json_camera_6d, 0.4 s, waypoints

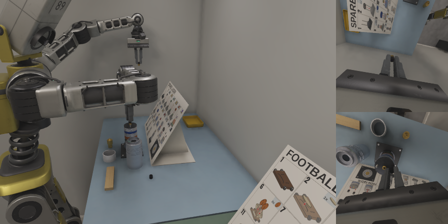R -175 29 993, -1 93 35, -62 -28 73, 12. L -159 -275 1186, -1 93 35, -98 6 -17, 10. Base. Camera 1397, 1 -93 -35
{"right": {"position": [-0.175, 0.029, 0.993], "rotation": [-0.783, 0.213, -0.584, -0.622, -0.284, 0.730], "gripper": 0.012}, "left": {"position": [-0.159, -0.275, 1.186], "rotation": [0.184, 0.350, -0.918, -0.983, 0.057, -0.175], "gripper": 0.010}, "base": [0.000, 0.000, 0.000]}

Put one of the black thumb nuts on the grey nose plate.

{"right": {"position": [-0.174, 0.029, 0.994], "rotation": [-0.956, -0.113, 0.270, 0.293, -0.339, 0.894], "gripper": 0.000}, "left": {"position": [-0.159, -0.275, 1.186], "rotation": [0.184, 0.350, -0.918, -0.983, 0.056, -0.175], "gripper": 0.000}, "base": [0.000, 0.000, 0.000]}
